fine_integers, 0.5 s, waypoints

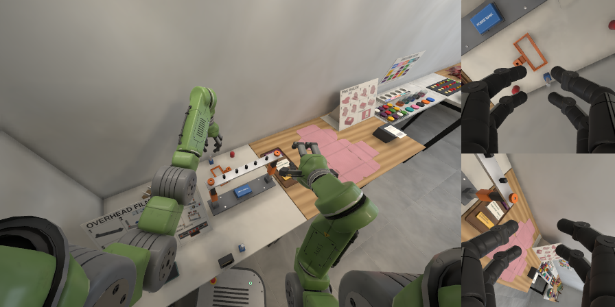R 459 -195 1250, 87 -1 -50, 50 2 86, 45, tips 18 -31 147, 18 31 147, -18 31 147, -18 -30 147. L 614 134 1097, 0 -1 -100, -1 100 -1, 28, tips 19 22 147, 18 -22 146, -18 -22 146, -18 21 147. Base. Camera 112 7 1670, 63 4 -77, 7 -100 0
45903,-19506,124962,15650,15948,8947,4538,1849,-3063,14670,1842,3075,14692,-1842,3058,14696,-1842,-3018,14656,61438,13397,109653,170,-31414,116,2785,1858,2229,14679,1842,-2156,14627,-1842,-2151,14642,-1842,2137,14670,0,0,0

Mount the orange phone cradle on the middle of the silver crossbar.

45851,-19597,124971,15656,15935,8960,4477,1850,-3005,14666,1842,3084,14686,-1842,3096,14686,-1842,-3028,14650,61380,13325,109715,176,-31431,101,2783,1857,2244,14681,1842,-2242,14645,-1842,-2185,14651,-1842,2170,14679,5131,2667,-1620
